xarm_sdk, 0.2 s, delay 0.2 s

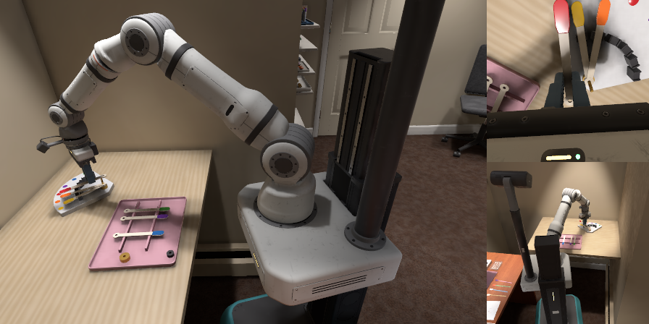R 599 -326 92, -1 0 -100, 45 -89 -1, 11. Base. Camera 303 566 615, -20 -84 -51, -97 24 -2
arm.set_servo_cartesian([599.5, -325.6, 91.7, -179.5, 0.4, 27.1])
arm.set_gripper_position(85)
base.move(0.0, 0.0, 0.0)

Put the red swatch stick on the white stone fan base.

arm.set_servo_cartesian([624.1, -375.6, 85.7, -179.9, 0.5, 0.0])
arm.set_gripper_position(0)
